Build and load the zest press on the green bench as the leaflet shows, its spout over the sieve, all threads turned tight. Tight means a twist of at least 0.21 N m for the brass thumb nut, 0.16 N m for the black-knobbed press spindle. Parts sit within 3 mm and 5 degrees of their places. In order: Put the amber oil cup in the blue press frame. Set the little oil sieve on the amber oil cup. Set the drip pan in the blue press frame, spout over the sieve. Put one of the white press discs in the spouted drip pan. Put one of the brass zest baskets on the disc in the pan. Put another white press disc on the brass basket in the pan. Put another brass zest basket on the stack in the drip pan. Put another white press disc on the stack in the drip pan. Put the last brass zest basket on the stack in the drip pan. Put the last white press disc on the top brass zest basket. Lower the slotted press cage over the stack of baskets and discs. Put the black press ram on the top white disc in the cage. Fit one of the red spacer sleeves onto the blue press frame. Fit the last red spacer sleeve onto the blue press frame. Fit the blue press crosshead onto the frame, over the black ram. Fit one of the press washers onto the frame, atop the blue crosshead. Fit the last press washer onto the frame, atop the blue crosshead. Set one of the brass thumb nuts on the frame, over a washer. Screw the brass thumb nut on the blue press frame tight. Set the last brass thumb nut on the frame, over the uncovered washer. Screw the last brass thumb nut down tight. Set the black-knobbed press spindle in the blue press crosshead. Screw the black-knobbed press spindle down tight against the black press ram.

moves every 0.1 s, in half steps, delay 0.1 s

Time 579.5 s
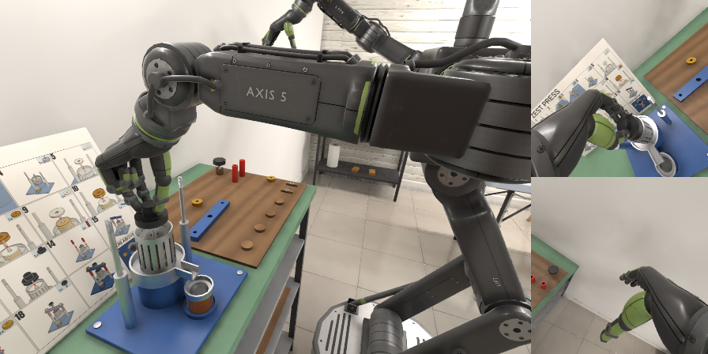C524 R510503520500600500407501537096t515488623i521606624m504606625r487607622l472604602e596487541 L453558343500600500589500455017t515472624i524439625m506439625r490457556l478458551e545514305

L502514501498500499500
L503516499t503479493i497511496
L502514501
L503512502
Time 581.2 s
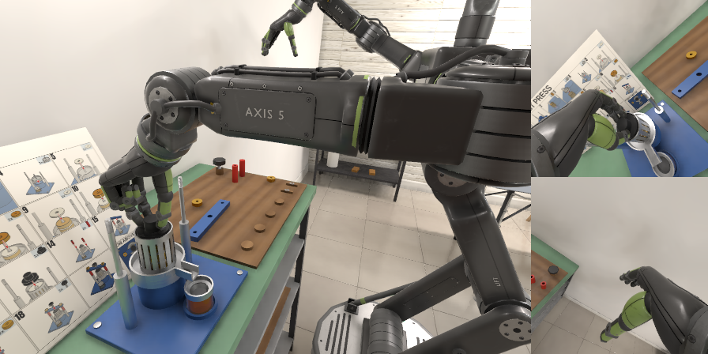C524 R510503520500600500407501537096t515488623i521606624m504606625r487607622l472604602e596487541 L453565343500600499589499455022t515474625i524437626m506438626r490457556l478458551e545515305

Lt500505500i500492500m500491500r500501503l501503503
Lt500502500r500502507l500502505
Lr500500504
Lm501500500r500500504
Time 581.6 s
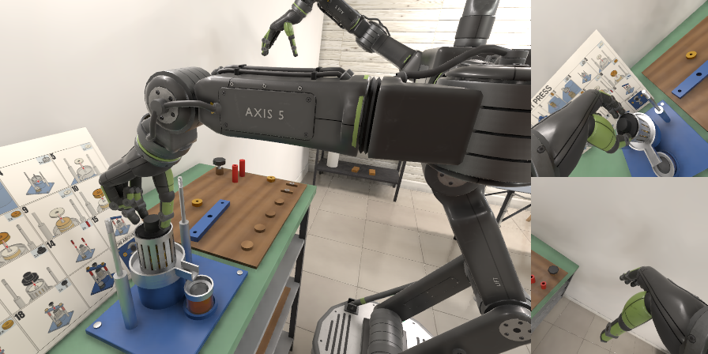C524 R510503520500600500407501537096t515488623i521606624m504606625r487607622l472604602e596487541 L453565343500600499589499455037t515480625i523427626m506427626r490459561l478461555e545515305

Lr500500502l501500502
Lr500500502
Lr500500502l500500502
Ll500500502
Lr500501501
L503494502t500502500i501497500m500497500
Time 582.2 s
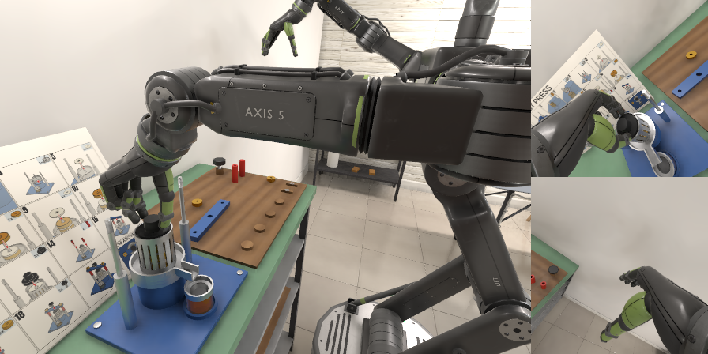C524 R510503520500600500407501537096t515488623i521606624m504606625r487607622l472604602e596487541 L453565343500600499589499455037t515479625i523427626m507427626r490459566l479461559e545515305

L503472502
Re498500499 L502446504e496486502
L505422515e491480507
L508410533500502500500
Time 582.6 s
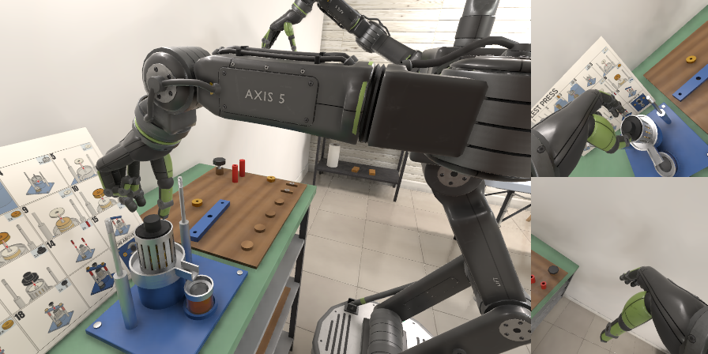C524 R510503520500600500407501537096t515488623i521606624m504606625r487607622l472604602e596487541 L453555344500600499589500455041t515481625i524424626m507424626r490460566l479461560e545512305

L514426559500504500500
L517454585500506500500
L519490597500506500500
L521514603500506500500
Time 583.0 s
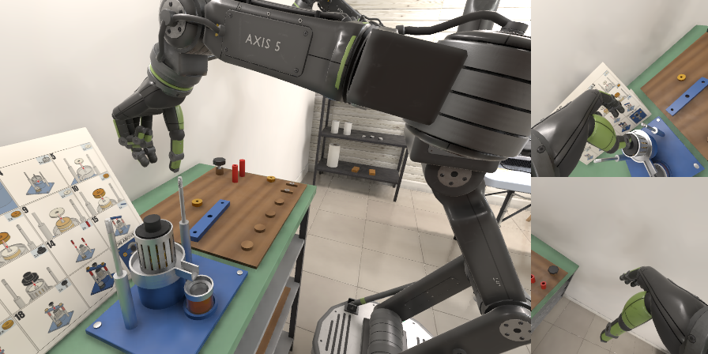C524 R510503520500600500407500537096t515488623i521606624m504606625r487607622l472604602e596487541 L456545357500600499588500453042t515481625i524424626m507424626r490460566l479461560e542510307

L522526601500506500500e468486527
L520530600500506500500
L520530600502506501500
L523532599502506501500
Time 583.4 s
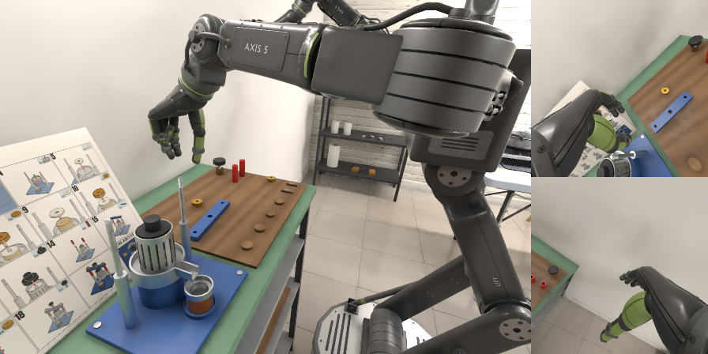C524 R510503520500600500407501537096t515488623i521606624m504606625r487607622l472604602e596487541 L460552382500600499586500448042t515481625i524424626m507424626r490460566l479461560e533507314

L522530601500508500500
L520530600500508500500e455490552
L520530600502506501500e459488554
L522530601502506501500
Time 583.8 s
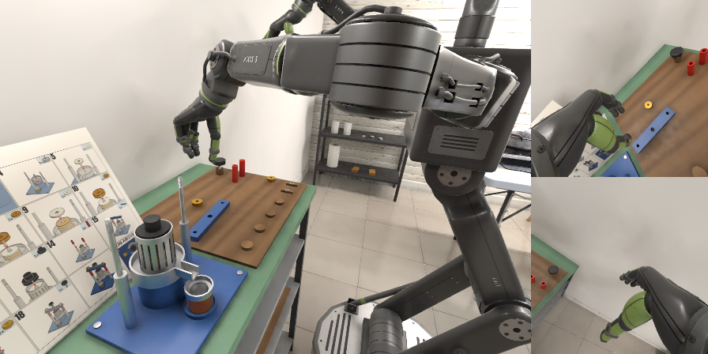C524 R510503520500600500407500537096t515488623i521606624m504606625r487607622l472604602e596487541 L464559404500600500583500444042t515481625i524424626m507424626r490460566l479461560e524505325

L521530598500506500500
L521530598500506500500
L520532600502506501500
L518530599502506501500
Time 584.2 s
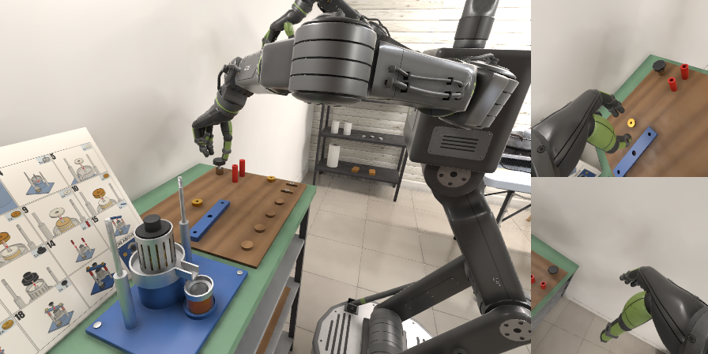C524 R510503520500600500407500537096t515488623i521606624m504606625r487607622l472604602e596487541 L468566426500600499580499440042t515481625i524424626m507424626r490460566l479461560e515507340

L519530597502506501500e469506584
L521530598500506500500
L521530598499506502500
L520532596502506501500
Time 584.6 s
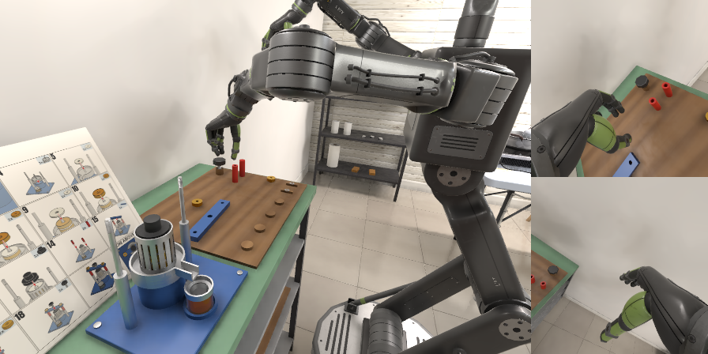C524 R510503520500600500407500537096t515488623i521606624m504606625r487607622l472604602e596487541 L472573448500600499577499436042t515481625i524424626m507424626r490460566l479461560e509509359

L517530585502506501500
L515530569e496516570
L511528541
L505524515502502501500
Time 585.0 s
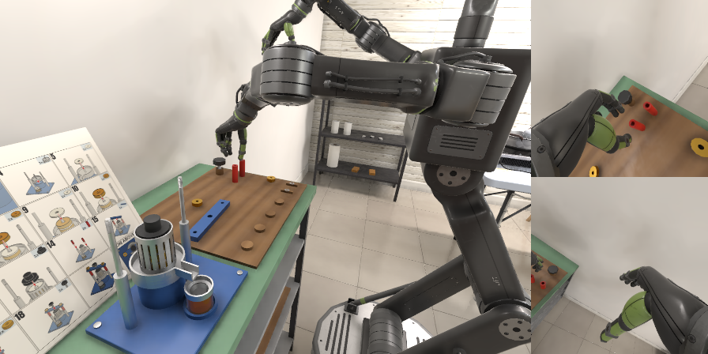C524 R510503521500600500407501537096t515488623i521606624m504606625r487607622l472604602e596487541 L474580463500600499575499434042t515481625i524424626m507424626r490460566l479461560e508513374

L502514501
hold
hold
hold
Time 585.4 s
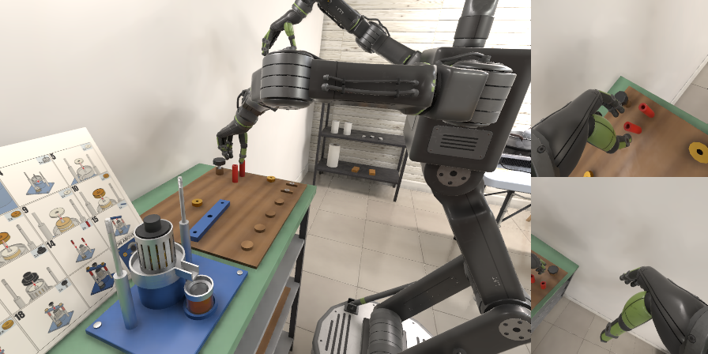C524 R510503520500600500407500537096t515488623i521606624m504606625r487607622l472604602e596487541 L474583464500600500575500434042t515481625i524424626m507424626r490460566l479461560e508514374

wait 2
L500498496
L501498494
hold
L502498497
hold
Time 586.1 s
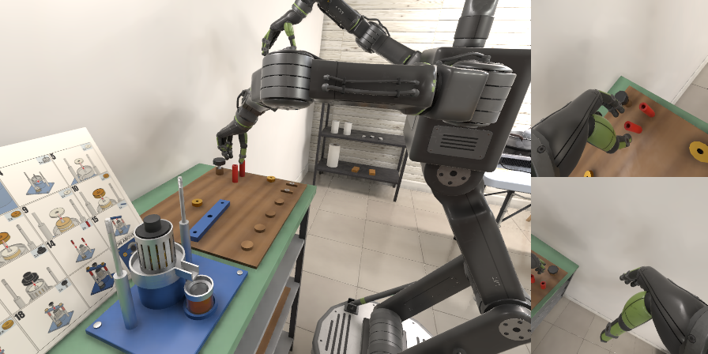C524 R510503520500600500407501537096t515488623i521606624m504606625r487607622l472604602e596487541 L474583463500600500575500434042t515481625i524424626m507424626r490460566l479461560e508514374

hold
L502510497t500494500i500506500m500506500
L502522497
L501528498t500494500i500506500m500506500
L501528498t500495500i500506500m500506500
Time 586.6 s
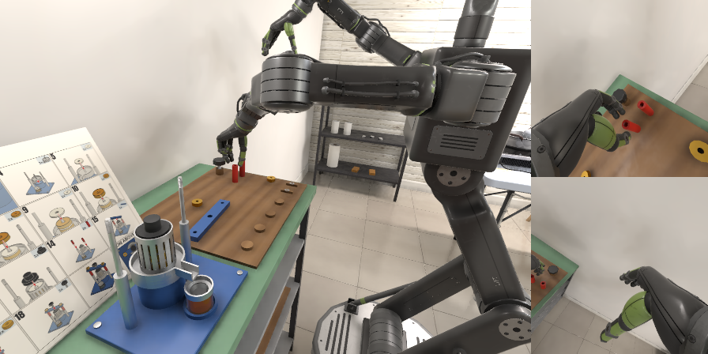C524 R510503520500600500407500537096t515488623i521606624m504606625r487607622l472604602e596487541 L474586463500600500575500434031t515476625i524430626m507430626r490460566l479461560e508516374

L501524498t500496500i500506500m500506500
L504518498t499495500i500506500m500506500
L502508497t499495500i500506500m500506500
Lt500495500i500506500m500506500
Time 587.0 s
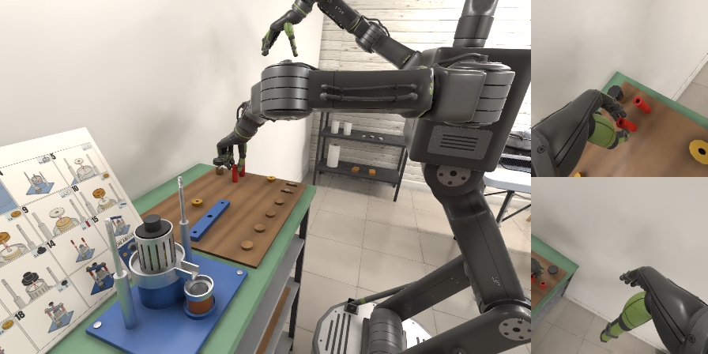C524 R510503520500600500407501537096t515488623i521606624m504606625r487607622l472604602e596487541 L474591463500600500575500433019t515471625i524437626m507437626r490460566l479461560e508519375

Lt500495500i499507500m500506500
Lt500498499i499502499m500502499
Lt501492497i499503498m499503498r500500499l500500499
Lt501486496i499505498m499505497r500500497l501500497
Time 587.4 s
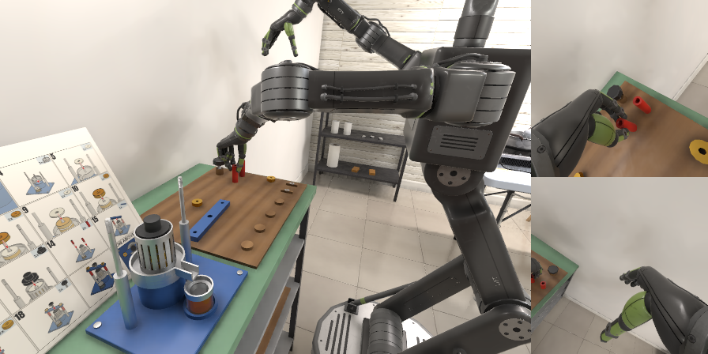C524 R510503520500600500407500537096t515488623i521606624m504606625r487607622l472604602e596487541 L474591463500600500575500434014t515470625i524440626m507441626r490460566l479461559e508519375

Lt502484495i499507498m499506497
Li499508497r500500497l501499497
Lt501486496i498509497m500507497r500500497l501500497
Ll500500498
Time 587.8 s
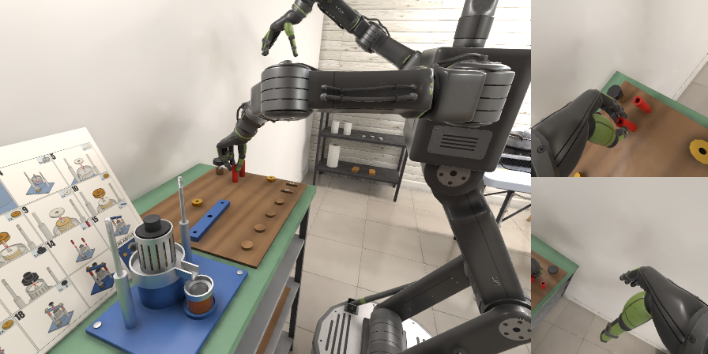C524 R510503521500600500407501537096t515488623i521606624m504606625r487607622l472604602e596487541 L474591463500600500575500434011t515467624i524440626m506441625r490460562l479460555e508519375

L501494498t500491498i498507498m500504499r500500497l500500498
L501474498i499507498l500500498
Re498500499 L500454493500498500500t501490497r500499497l500499498e500472493
L492442467499494502500m500504498l500499498e500464472
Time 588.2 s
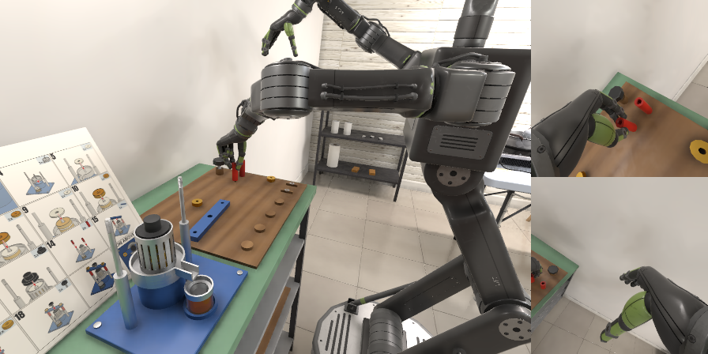C524 R510503521500600500407501537096t515488623i521606624m504606625r487607622l472604602e596487541 L474586462500600500575500434012t514468625i524440626m506441625r491460559l479460553e508516374

L480444439500490500500e503464448
L470450417500488500500r499499499l500499499
L465456405500488500500
L465458402500486500500
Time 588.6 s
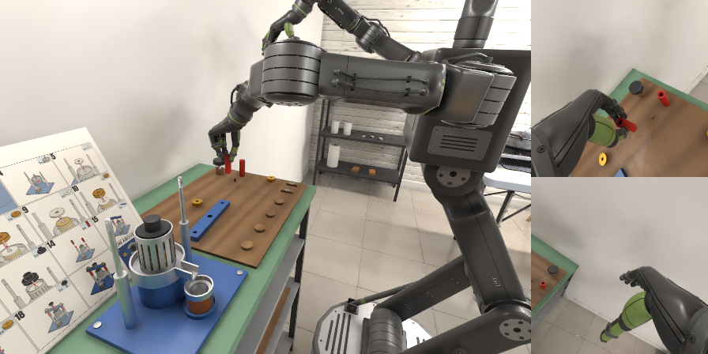C524 R510503521500600500407500537096t515488623i521606624m504606625r487607622l472604602e596487541 L469577449499600500580500440012t515468624i524440626m506441625r490459557l478459552e508511364

L465460402500486500500t501490497r500499499l500499499
L465460405500486500500e520482435
L464458404500486500500e522480439
L465458402500486500500e524488440
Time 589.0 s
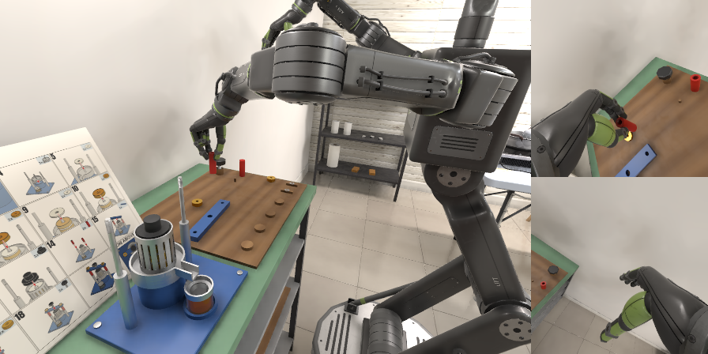C524 R510503520500600500407500537096t515488623i521606624m504606625r487607622l472604602e596487541 L460567425499600500586501450012t515468624i524440626m506441625r490458556l478458551e514506344

L468460405500484500500e525492445
L471460404500484500500e528490449
L475460401500486500500
L478458399500486500500
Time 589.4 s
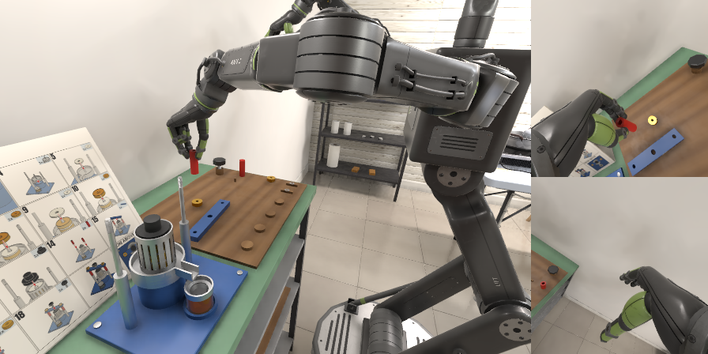C524 R510503520500600500407501537096t515488623i521606624m504606625r487607622l472604602e596487541 L453559404499600501591501460012t515468624i524440626m506441625r490458556l478458551e520505331

L481458398500486500500
L486460399497486501500
L490460399497484501500
L494460399500484500500e535498460
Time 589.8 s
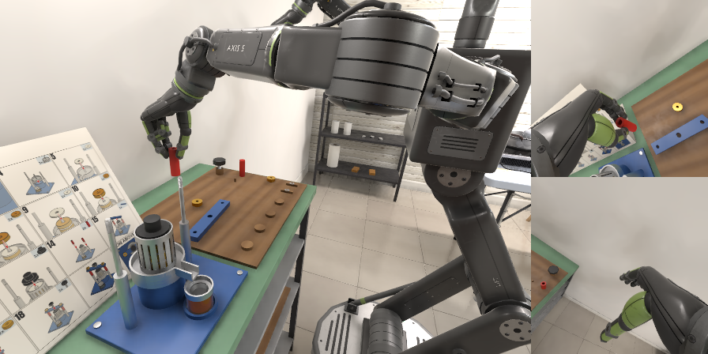C524 R510503520500600500407500537096t515488623i521606624m504606625r487607622l472604602e596487541 L449551382499600500595501470012t515468624i524440626m506441625r490458556l478458551e528506320

L497460398500486500500e537498461
L499460400500486500500e534502466
L500462398500486500500e532504470
L500462398499486502500
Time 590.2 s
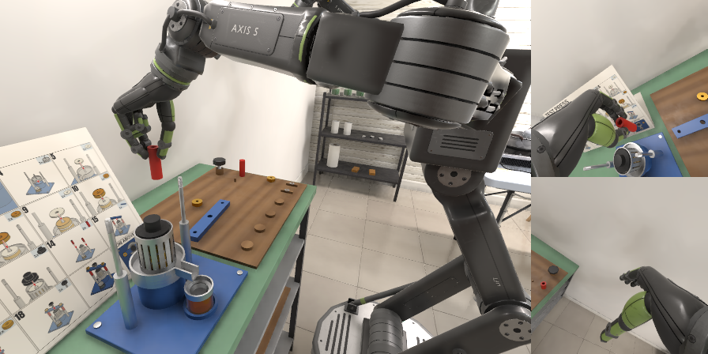C524 R510503520500600500407501537096t515488623i521606624m504606625r487607622l472604602e596487541 L449543359499600501598501481012t515468624i524440626m506441625r490458556l478458551e536506312

L499460400499486502500
L501460401498486499500
L501460401498486499500
L500466409500486500500
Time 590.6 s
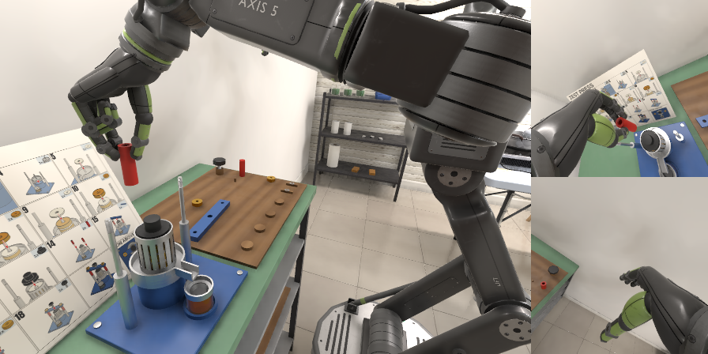C524 R510503520500600500407501537096t515488623i521606624m504606625r487607622l472604602e596487541 L448535340499600500599501490012t515468624i524440626m506441625r490458556l478458551e540507309

L501474424499488502500
L502494450
L503510476500496500500
L501510494
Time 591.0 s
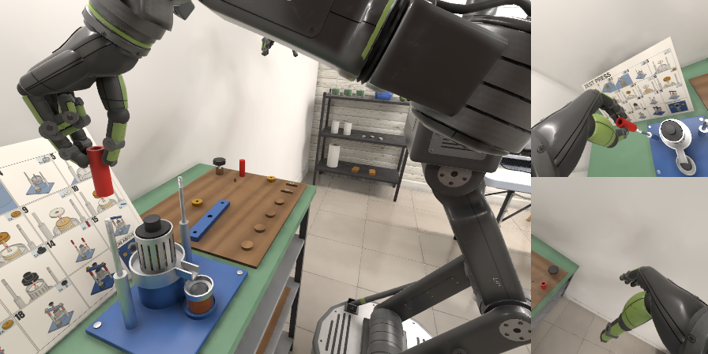C524 R510503520500600500407500537096t515488623i521606624m504606625r487607622l472604602e596487541 L448533325498600500600502497012t515468624i524440626m506441625r490458556l478458551e543508307

L502502501
hold
hold
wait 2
L505496503
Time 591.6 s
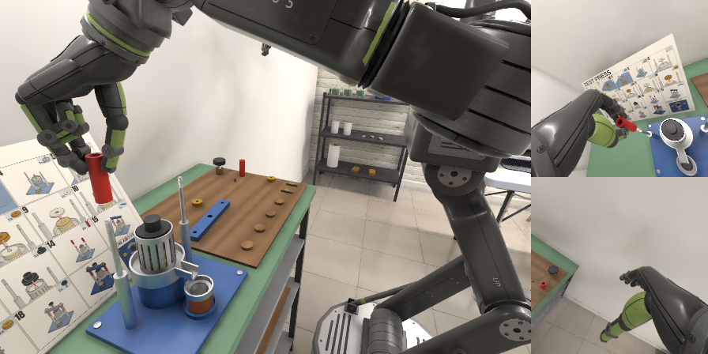C524 R510503520500600500407501537096t515488623i521606624m504606625r487607622l472604602e596487541 L448534325499600501600501498012t515468624i524440626m506441625r490458556l478458551e543509306

hold
hold
L503496502
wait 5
Lt500490497m500503499r500499500
hold
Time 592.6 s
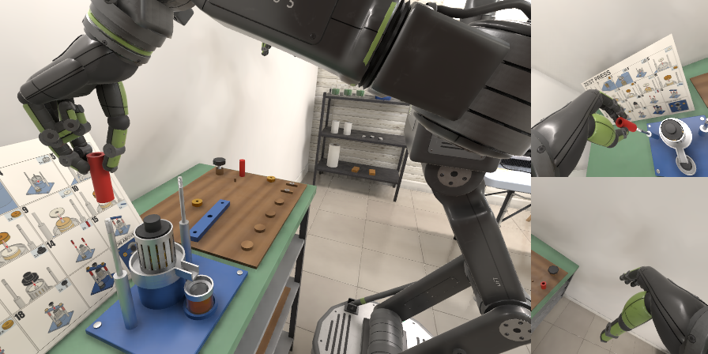C524 R510503520500600500407501537096t515488623i521606624m504606625r487607622l472604602e596487541 L448534325499600501600501498012t514468624i524440626m506441625r490458556l478458551e543509306

hold
L502508501
L502518501
L502524501
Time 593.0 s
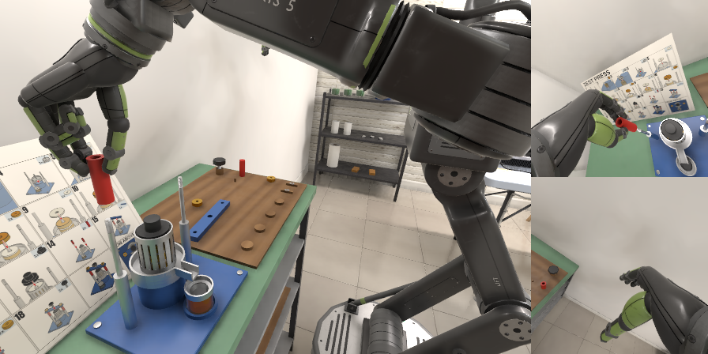C524 R510503520500600500407501537096t515488623i521606624m504606625r487607622l472604602e596487541 L448536325499600500600501498012t514467624i524440626m506441626r490457556l478458551e543509306

L502522501
L502516501
L502512501
L503508502
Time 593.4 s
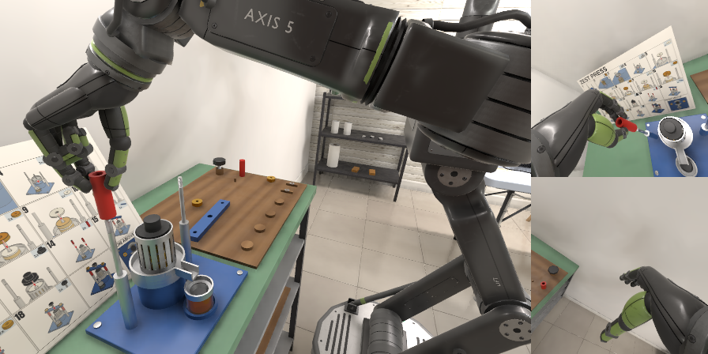C524 R510503520500600500407501537096t515488623i521606624m504606625r487607622l472604602e596487541 L447541325499600500600501498012t514467624i524440626m506441626r490457556l478458551e544510306

L503506502
hold
hold
hold
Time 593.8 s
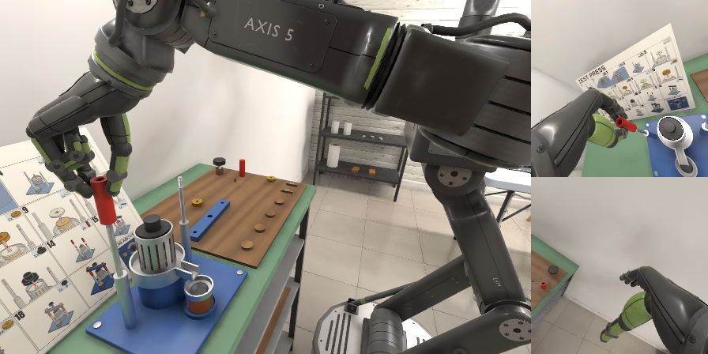C524 R510503520500600500407501537096t515488623i521606624m504606625r487607622l472604602e596487541 L447542325499600500600501498012t514467624i524440626m506441626r490457556l478458551e544511305

L504520500
L503544499
L503560499
L502562501t502490497i498507497
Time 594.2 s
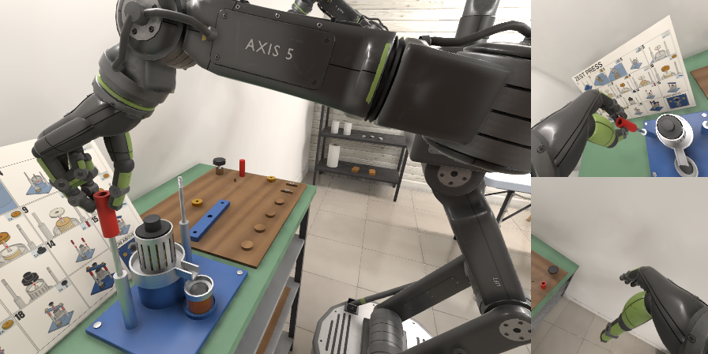C524 R510503520500600500407500537096t515488623i521606624m504606625r487607622l472604602e596487541 L447551325499600500600501498012t514467624i524440626m506441626r490457556l478458551e545512305

L502562501
L504556500
L504540500499500502500
L502522501
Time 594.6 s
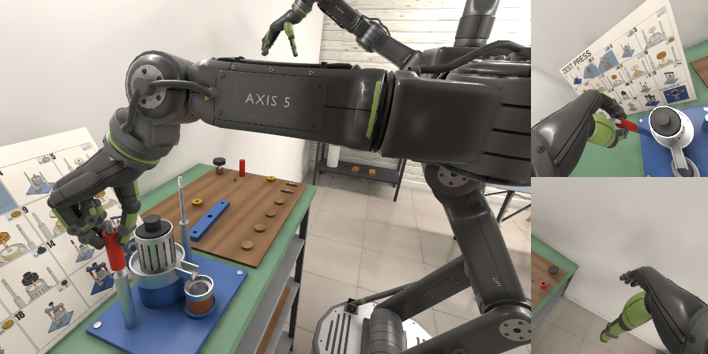C524 R509503520500600500407501537096t515488623i521606624m504606625r487607622l472604602e596487541 L447563325498600500600502498012t514468624i523440625m506441625r490457556l478458551e546515304

L502510501
hold
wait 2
Lt501495499i500504499m500502499
Lt499500500i500501500m500501500
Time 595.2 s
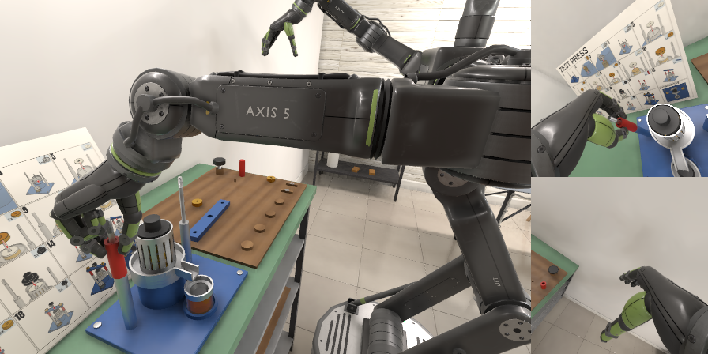C524 R510503520500600500407501537096t515488623i521606624m504606625r487607622l472604602e596487541 L447565325498600500600502498012t514468624i523440625m506441625r490457556l478458551e546515304

Lt500502500i500498500m500498500
Lt500504500i500496500m500495500
Lt500508500i500491500m500489500r500501502l500501501
Lt501506500m500491500r500500504l501502505
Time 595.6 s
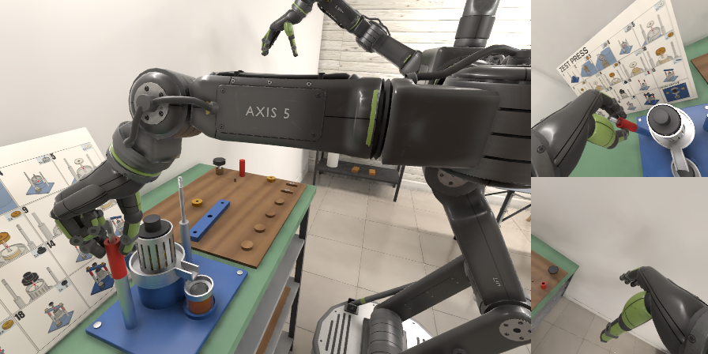C524 R510503520500600500407501537096t515488623i521606624m504606625r487607622l472604602e596487541 L447565325498600500600502498017t514470624i524438625m506439625r490457556l478458551e546515304

Lt501503500m500495500r500501504l500501504
Lr500502506l501502504
Lr500502505l500501504
Lr500501504l501501504
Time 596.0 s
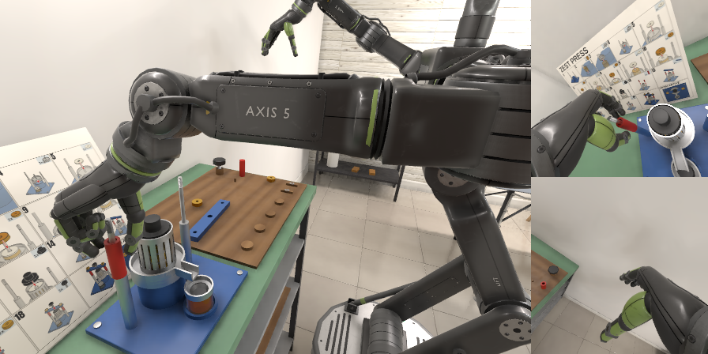C524 R510503520500600500407501537096t515488623i521606624m504606625r487607622l472604602e596487541 L447565325498600500600502498030t515476624i524431625m506430626r490459561l478460555e546515304

hold
Lr500500502l500500502
Ll500500501
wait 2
L502472504t500506500i500494500m500494500
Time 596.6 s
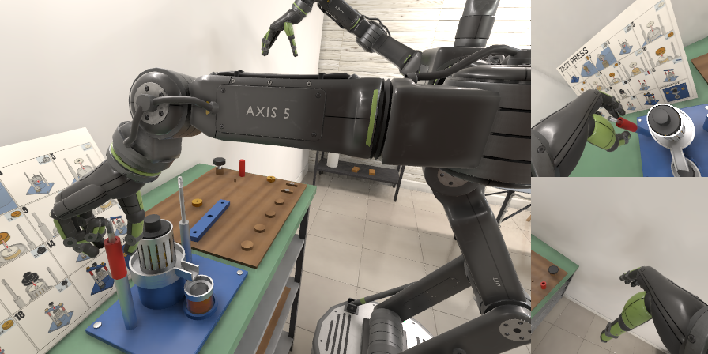C524 R510503520500600500407501537096t515488623i521606624m504606625r487607622l472604602e596487541 L447565325498600500600502498030t515476624i524430625m506430626r490460566l479461560e546515304

L502448513500502500500
Re498500499 L500448547500506500500e484480511
L497464580498510499500
L495484599498512499500
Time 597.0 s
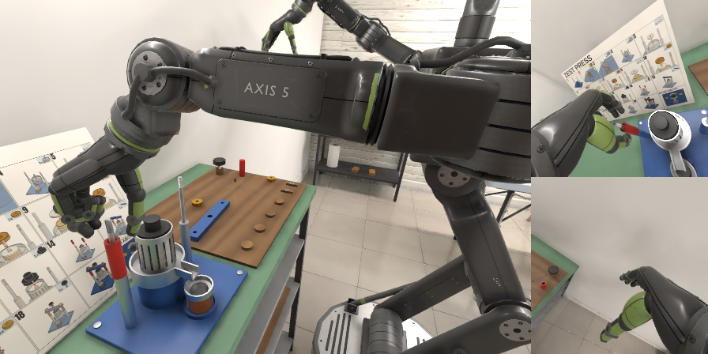C524 R510503520500600500407500537096t515488623i521606624m504606625r487607622l472604602e596487541 L447556331498600500600502495041t515481624i524425626m506425626r490460566l479461560e543511306

L494508605500512500500
L493514607500514500500
L494514608500514500500
L495514606500514500500
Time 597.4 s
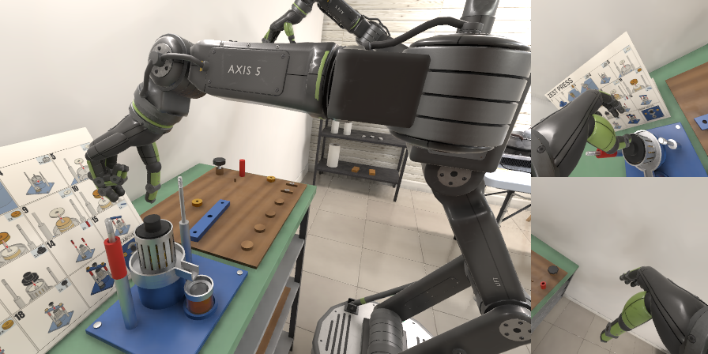C524 R509503520500600500407501537096t515488623i521606624m504606625r487607622l472604602e596487541 L445557351499600500599501486042t515481624i524425626m506425626r490460566l479461560e537510311

L496514609500514500500e453488549
L495512606500512500500e451486555
L494512608502512501500e451490559
L497514607502514501500e455496560
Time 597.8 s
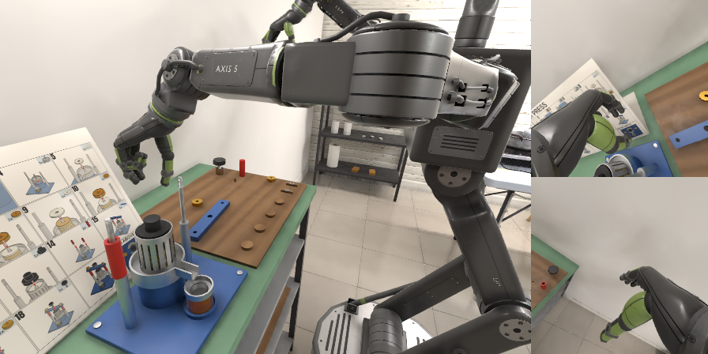C524 R510503520500600500407500537096t515488623i521606624m504606625r487607622l472604602e596487541 L443561377499600499597501475042t515481624i524425626m506424626r490460566l479461560e525507324

L501514608500514500500e458496563
L508516605500514500500
L512514605500514500500
L521514603500514500500
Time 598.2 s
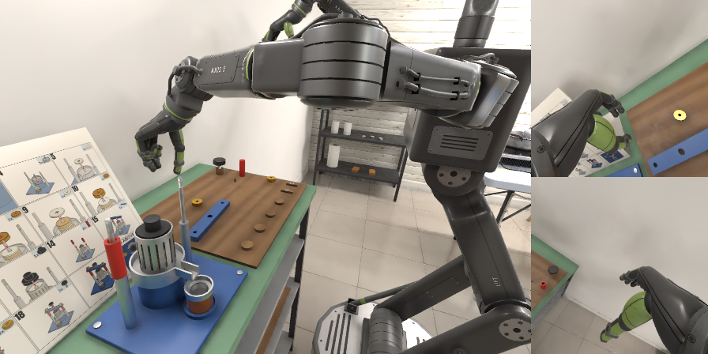C524 R509503520500600500407501537096t515488623i521606624m504606625r487607622l472604602e596487541 L442565398499600500594500466042t515481624i524425626m506424626r490460566l479461560e518507334

L528514602502512501500e472502563
L538516601502512501500e479496559
L543516597500514500500
L549516594500514500500
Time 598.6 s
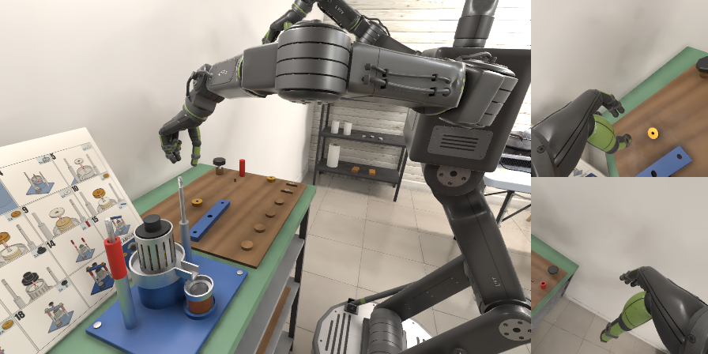C524 R510503520500600500407501537096t515488623i521606624m504606625r487607622l472604602e596487541 L449569423499600500590500456042t515481624i524425626m506424626r490460566l479461560e512507350

L555514593500514500500
L557516592500514500500
L556516591500512500500e489506561
L556516591500512500500e492502569
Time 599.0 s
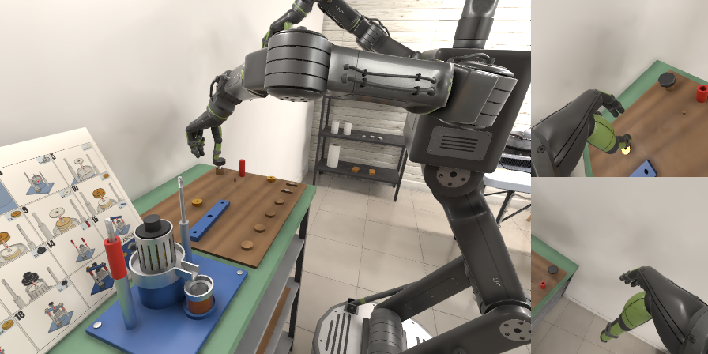C524 R510503520500600500407500537096t515488623i521606624m504606625r487607622l472604602e596487541 L459572441500600499585500448042t515481624i524425626m506424626r490460566l479461560e509508359

L557514589502514501500e494506569
L558518590500514500500e499512569
L555514588500514500500e501516573
L549516578500512500500e504516568
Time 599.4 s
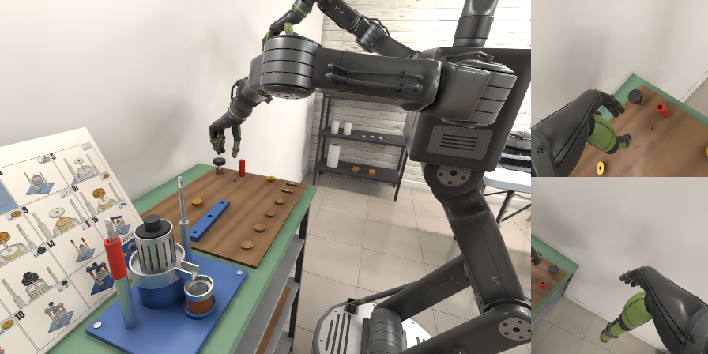C524 R510503521500600500407501537096t515488623i521606624m504606625r487607622l472604602e596487541 L470577461500600499580500440042t515481624i524425626m506424626r490460566l479461560e508509374

L541518564502508501500e506516557
L528522540502506501500e504518540
L512522514e502516520
L504514500
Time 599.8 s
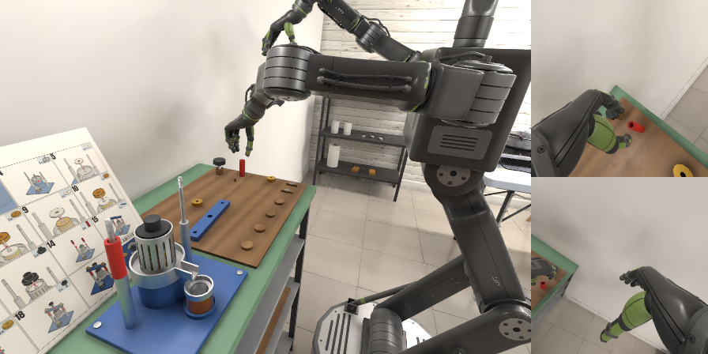C524 R510503521500600500407500537096t515488623i521606624m504606625r487607622l472604602e596487541 L479582476499600499575500434042t515481624i524425626m506424626r490460566l479461560e509513386

hold
hold
hold
L501498498
